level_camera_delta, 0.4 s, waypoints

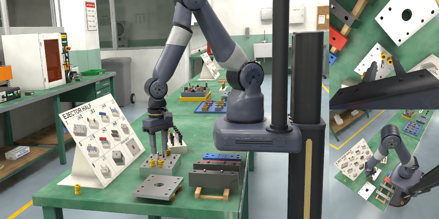R -39 421 1301, 0 100 0, -72 1 -70, 44. Base. Camera 531, -1 21 98, 100 5 0

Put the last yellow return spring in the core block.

R490491487499534499500 B500500500
